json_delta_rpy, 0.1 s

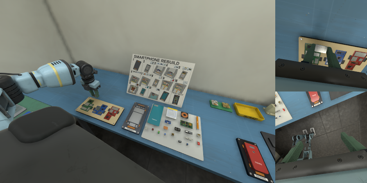R 335 -384 1142, 0 0 -100, 0 -100 0, 110. L 446 538 888, 0 1 -100, 9 -100 -1, 34. Base. Head 29 43. Camera 154 40 1380, 64 35 -68, 48 -88 0

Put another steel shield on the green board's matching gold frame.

{"left": {"grip": 0.27}, "base": {"forward": -0.5, "left": 5.3, "turn_left": 0.4}}
